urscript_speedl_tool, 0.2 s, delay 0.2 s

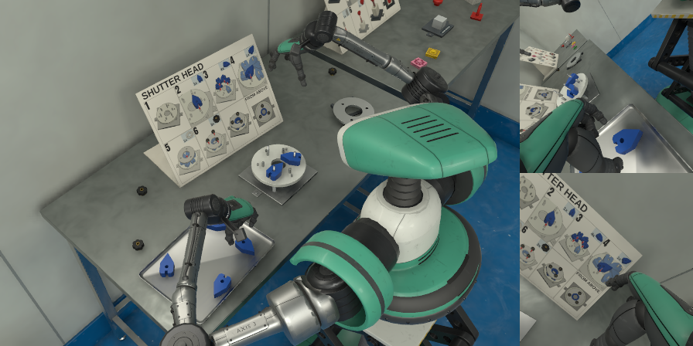R 83 931 1201, 0 100 -1, -75 1 66, 96, tips 15 -12 123, 23 106 124, 6 106 125, -10 40 66, -21 39 60. L -45 1092 753, -1 100 1, -69 0 -72, 40, tips 15 -9 124, 15 -84 125, 7 -44 74, -10 -40 66, -21 -39 60. Base. Camera 1152, 0 75 66, 100 0 0

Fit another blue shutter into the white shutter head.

speedl(in_tool([0.000, 0.000, 0.000, 0.00, 0.00, 0.00]), a=5) # right
rq_move(0) # right
set_thumb([0.000, 0.000, 0.000]) # right
set_index([0.000, 0.000, 0.000]) # right
set_middle([0.000, 0.000, 0.000]) # right
set_ring([0.000, 0.000, 0.000]) # right
set_little([0.000, 0.000, 0.000]) # right
speedl(in_tool([0.000, 0.000, 0.000, 0.00, 0.00, 0.02]), a=5) # left
rq_move(150) # left
set_thumb([0.000, 0.000, 0.000]) # left
set_index([0.000, 0.000, 0.000]) # left
set_middle([0.000, 0.000, 0.000]) # left
set_ring([0.000, 0.000, 0.000]) # left
set_little([0.000, 0.000, 0.000]) # left
set_base([0.000, 0.000, 0.00])
